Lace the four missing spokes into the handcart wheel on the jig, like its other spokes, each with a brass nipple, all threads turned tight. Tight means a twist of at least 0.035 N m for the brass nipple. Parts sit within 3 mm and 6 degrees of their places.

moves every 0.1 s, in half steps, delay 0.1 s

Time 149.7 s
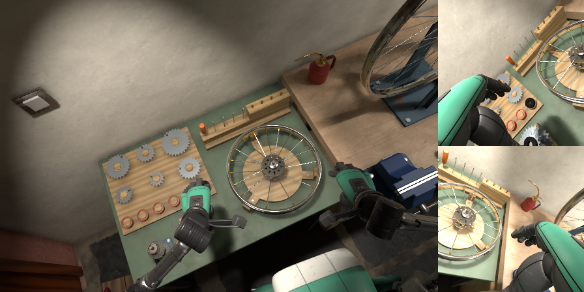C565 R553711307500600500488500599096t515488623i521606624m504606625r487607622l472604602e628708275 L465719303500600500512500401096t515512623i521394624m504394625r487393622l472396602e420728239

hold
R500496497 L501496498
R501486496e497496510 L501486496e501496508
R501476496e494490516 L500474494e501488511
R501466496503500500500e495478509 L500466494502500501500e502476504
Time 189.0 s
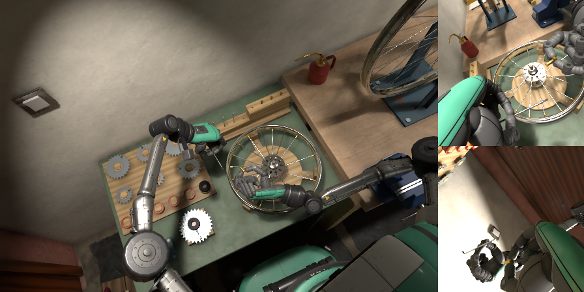C565 R490725330444476579418501442000t518535606i519555608m506545564r490541558l478541552e615710327 L468731346505597477413493451000t517461606i519448608m507456565r490458557l478458552e439673266

hold
hold
B499500499
B492499491
B478497476
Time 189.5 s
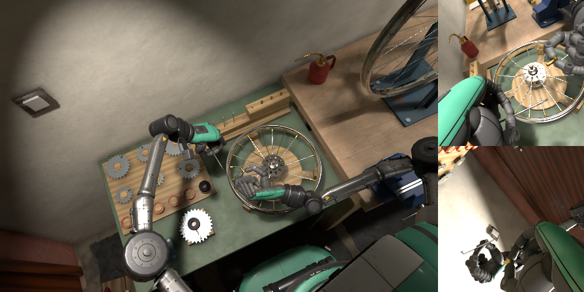C565 R490725330444476579418501442000t518535606i519555608m506545564r490541558l478541552e615710326 L468731346505597477413493451000t517461606i519448608m507456565r490458557l478458552e439673266

B462495460
B451494448
B445493442
B445493442
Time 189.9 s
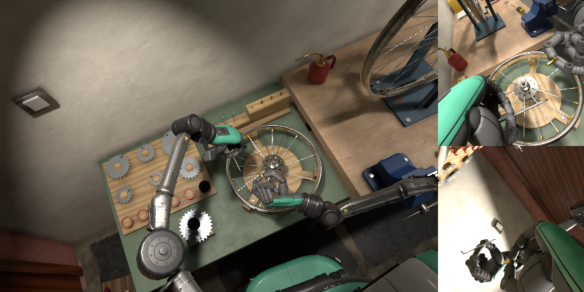C565 R507725324453476585413501451000t518535606i519555608m506545564r490541558l478541552e632710305 L488732342503597476408493461000t517461606i519448608m507456565r490458557l478458552e450673264

B450494447
B460496457
Rt501503499r500501499 B474497471
B489499487
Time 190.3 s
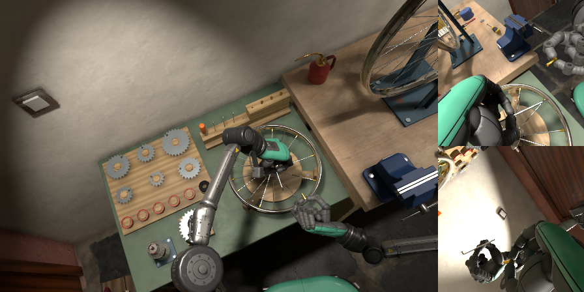C565 R534724307467475591406500466000t518535606i519555608m506545564r490541558l478541552e653710271 L517731328498597477403492476000t517461606i519448608m507456565r490458557l478458552e467673259

hold
hold
hold
hold
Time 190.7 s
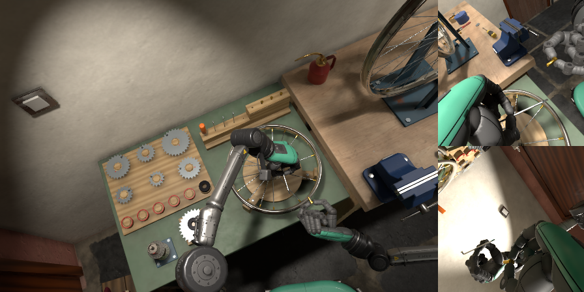C565 R536725306469476592405501468000t518534606i519555608m506545564r490542557l478541552e655710266 L520732328498597476403493478000t517461606i519448608m507456565r490458557l478458552e469673259

hold
Rt501504499i500495498
hold
hold
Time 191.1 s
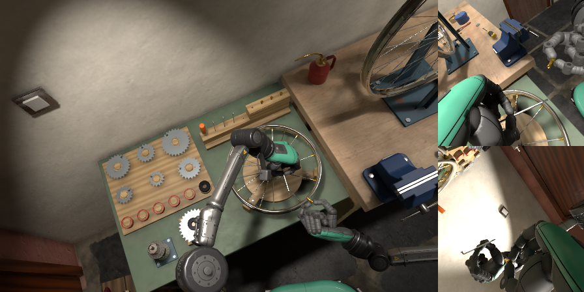C565 R536724305469475592405501468000t518535606i519554608m506545564r490542557l478541552e655709266 L520731327498597477403493478000t517461606i519448608m507456565r490458557l478458552e469673259

Rt501504498
R498506499i501497499 L501506498
R492536491502504501500 L500542497502498491500
R486572485503508503500 L498582499503494484500
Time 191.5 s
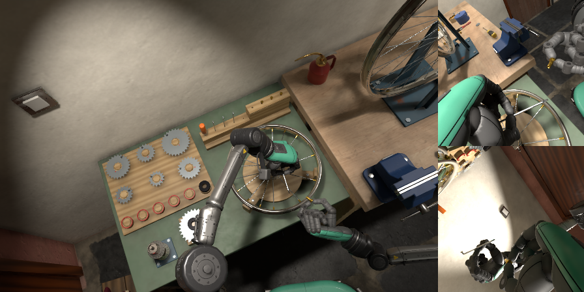C565 R536725306469476592405501468000t519534607i519553608m506545564r490542557l478541552e655710266 L520732328498597477403493478000t517461606i519448608m507456565r490458557l478458552e469673259

R480590486503508503500e456558502 L497602500503494481500
R478590486504508501500e452554501 L499600502503494481500
R480588486506510502500e450556494 L499586502502496486500
R482588484505510504500e449556488 L501568498502498491500
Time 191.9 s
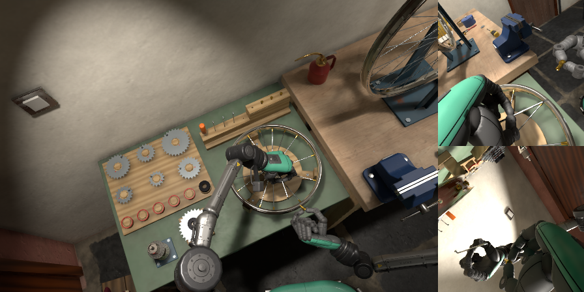C565 R532743303475473593404500473000t519534607i520553608m506545564r490542557l478541552e647721266 L521752327511597478404506474000t517461606i519448608m507456565r490458557l478458552e465685259

R485586487503508503500e452550488 L503558497
R485580493502506501500 L501550498
R486570504500504500500 L500528500
R488562511500502500500 L499508502
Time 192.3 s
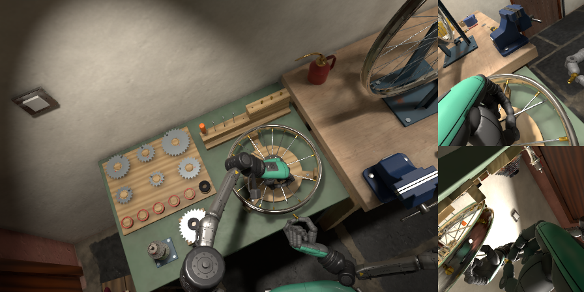C565 R529761300481469593402498479000t519534607i520553608m506545564r490542557l478541552e636733264 L521765327515597479404510473000t517461606i519448608m507456565r490458557l478458552e467693259

R491556516
R493550515
R495530512
hold
